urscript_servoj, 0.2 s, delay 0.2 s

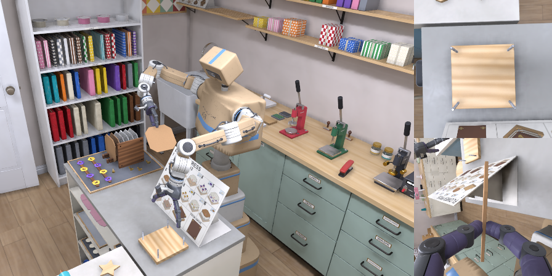R joints 112 46 -104 110 -29 30 -93, 392 -66 1160, 0 82 -57, 0 -57 -82, 0, tips 0 -6 145, 0 8 146. L joints 113 37 -131 55 -58 20 -147, 570 472 1031, 33 5 -94, 17 -99 0, 126, tips 0 96 131, 0 -96 133. Torso joints 549. Base. Camera 1018 1547 2031, -44 -76 -48, -88 48 5
servoj([1.9621, 0.7981, -1.8190, 1.9175, -0.5018, 0.5289, -1.6253]) # right
rq_move(255) # right
set_thumb([0.000, -0.006, 0.145]) # right
set_index([0.000, 0.008, 0.146]) # right
servoj([1.9662, 0.6498, -2.2842, 0.9670, -1.0149, 0.3491, -2.5653]) # left
rq_move(0) # left
set_thumb([0.000, 0.096, 0.131]) # left
set_index([0.000, -0.096, 0.133]) # left
set_torso([0.549])
set_base([0.000, 0.000, 0.0000])

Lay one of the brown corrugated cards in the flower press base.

servoj([1.9398, 0.8016, -1.8282, 1.9261, -0.4936, 0.5084, -1.6454]) # right
set_thumb([0.000, 0.008, 0.138]) # right
set_index([0.000, -0.014, 0.134]) # right
servoj([1.8640, 0.6270, -2.2882, 0.8922, -0.9280, 0.3493, -2.5726]) # left
set_thumb([0.000, 0.096, 0.130]) # left
set_base([0.000, 0.000, -0.0006])
